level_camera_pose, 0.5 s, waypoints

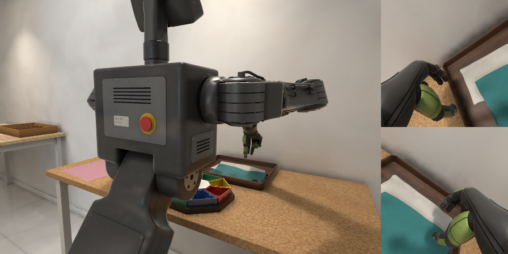R 277 280 1055, -3 100 4, 51 -2 86, 52, tips 15 13 124, 24 80 126, 6 80 126, -10 40 66, -21 39 60. L 97 281 1165, 5 100 -1, -53 2 -85, 52, tips 15 -14 125, 23 -80 125, 6 -80 126, -10 -40 66, -21 -39 60. Base. Camera 386, 0 14 99, 100 -1 0
R569570514497600504551498586052t500500500i500500500m500500500r500500500l500500500 L524570541505600499447502415052t500500500i500500500m500500500r500500500l500500500 B500500500

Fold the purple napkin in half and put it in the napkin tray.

Ri500499500 L524570541506600499447502415051 B472599501
